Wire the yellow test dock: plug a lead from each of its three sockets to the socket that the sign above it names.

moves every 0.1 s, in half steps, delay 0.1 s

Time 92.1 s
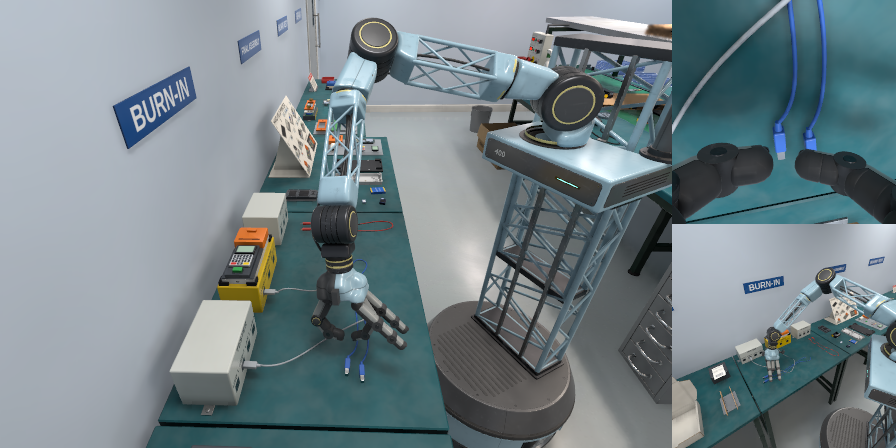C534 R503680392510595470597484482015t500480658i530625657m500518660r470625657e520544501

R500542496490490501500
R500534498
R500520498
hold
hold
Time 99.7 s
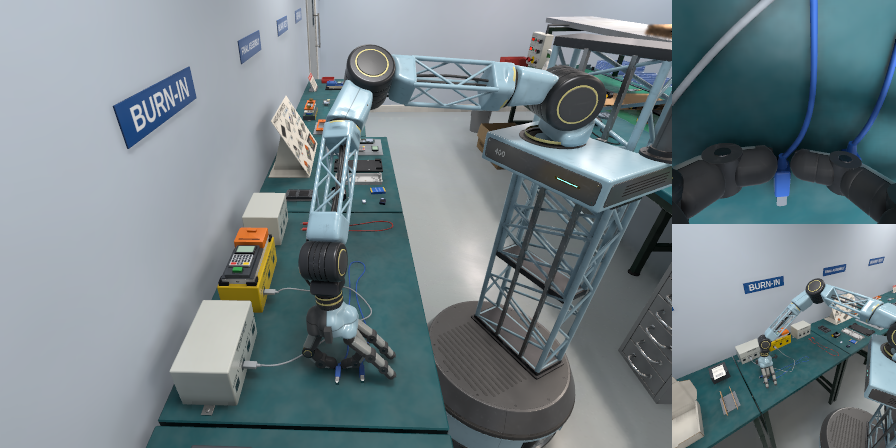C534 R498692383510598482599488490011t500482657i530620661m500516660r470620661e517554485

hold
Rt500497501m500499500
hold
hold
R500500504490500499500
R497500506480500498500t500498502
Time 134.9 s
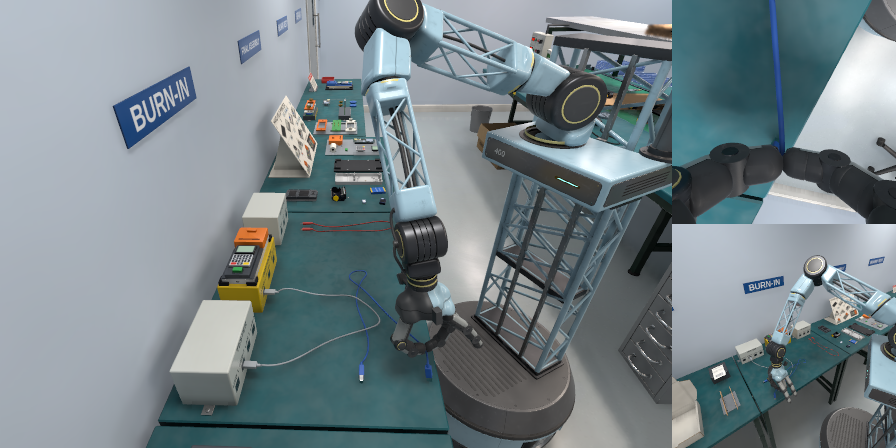C534 R546676382513598485596492527000t500487659i530610668m500508661r470610668e526523470

R489494491484534496500e505482513
R491496489484534496500e510474497
R491498487486534498500i500499500r500499501e519466478
R491500489486532498500t500504498i500498501r500498502e527458459
R493498491488526499500i500497501r500497502e525462461
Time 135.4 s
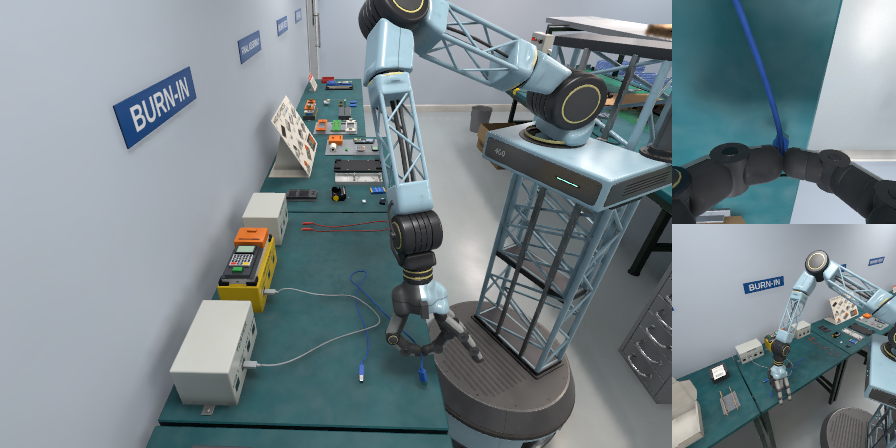C534 R543675379509595469600490498000t500487659i530609669m500508661r470610668e528518471

R495498493490520499500i500497502r500497502e515480476
R498502496492518499500r500497502
R498502496492518501500
R495502493490522501500t500503498r500499500e456572586
R489502489488530503500i500502499r500502499
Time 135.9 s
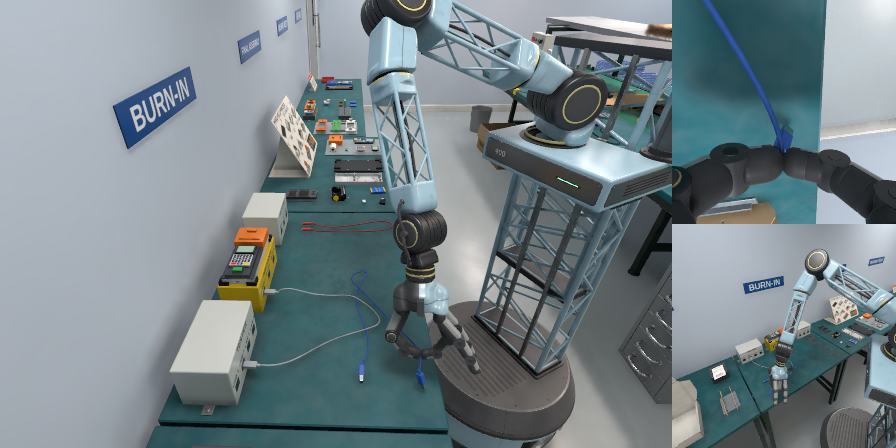C534 R542675377503592461598489481000t500487659i530606671m500508661r470606671e529517470

R491508487486532502500i500503498r500503498
R493514489486530502500i500503498r500504498
R494520495490520503500
R500526502
R503530506500502500500
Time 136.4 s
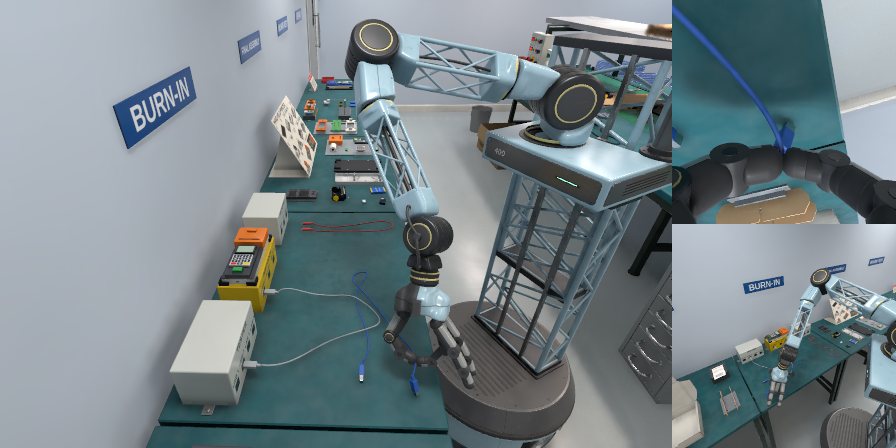C534 R540678374492588453591488461000t500487659i530609669m500508661r470610668e519542491

R503530508506502499500
R503530508515502494500
R504530504523502491500i500501499
R502528502527502489500
R502526502527504489500
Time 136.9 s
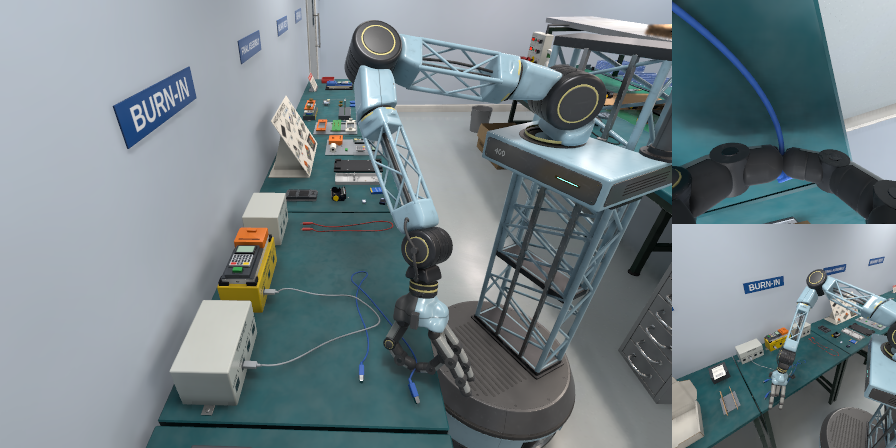C534 R541686376495593463590488458000t500487659i530609668m500508661r470610668e519542483

R500522504525504491500
R502522504521502490500r500500499e521476422
R502516502515500494500e511488455
Re504496480
Rt500501498i500503498m500497497r500504498
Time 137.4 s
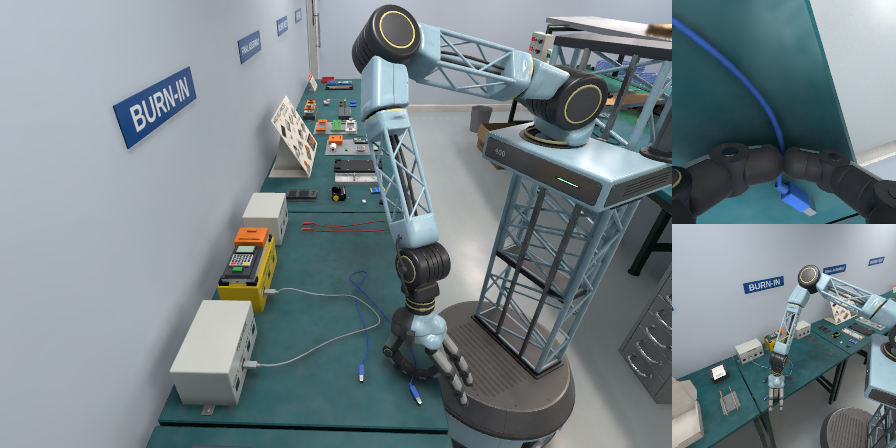C534 R541692377501598479588489454000t500487659i530610668m500508661r470609668e524533463

Rt500496499i500509494m500504498r500508495
Rt500493499i500511492m500510499r500511492
Rt500492500i500511492m500511500r500511491
Ri500508494
hold
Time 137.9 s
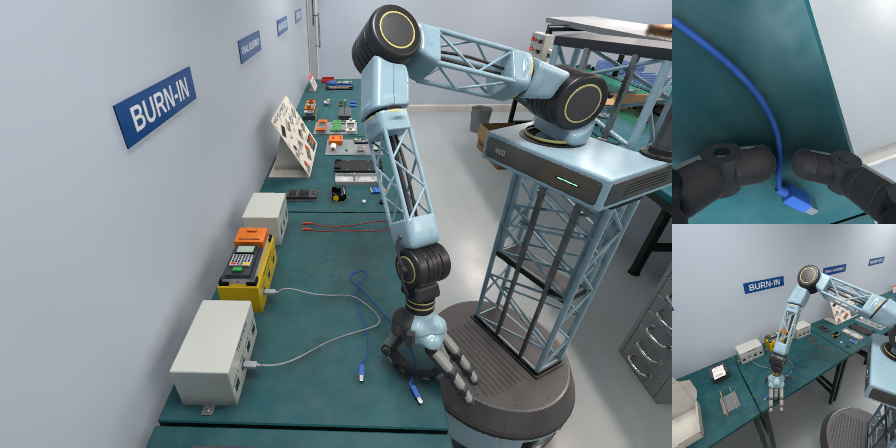C534 R541692378501598480588489454013t500481658i530622659m500517660r470621659e524533462

Rm500501500
R500498502
R500482502
R500462500t500501500m500499500
R499456494498492500500i500502498
R495466489496480500500
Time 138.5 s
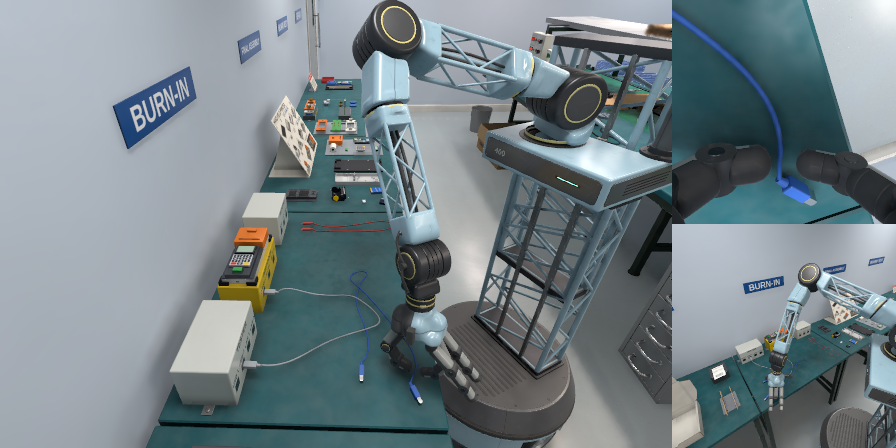C534 R541688378501598480588490454017t500479658i530623658m500519660r470624657e525530463

R492476485496472500500
R493480487496468498500e490514533
R495482487496466498500e485526541
R493482487494466497500
R492480485494466497500
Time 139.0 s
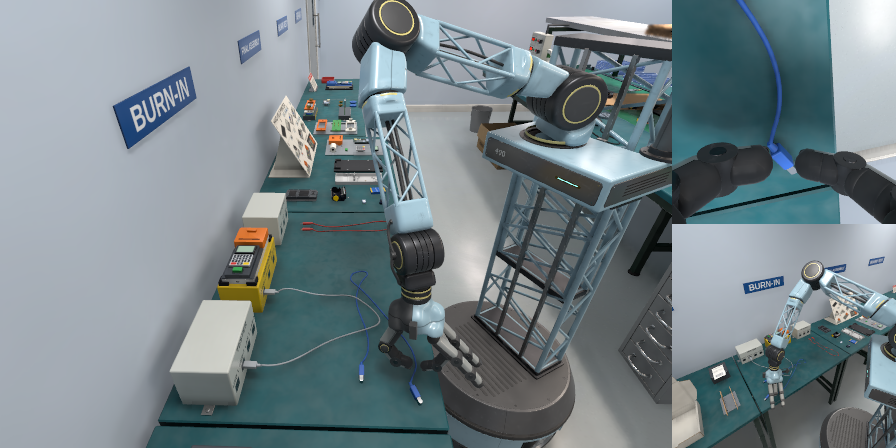C534 R540681375507597478596488477016t500480658i530623659m500518660r470624657e524530469

R493480487494468497500
R491480487496470498500
R493480487496472498500
R495486487498482498500
hold
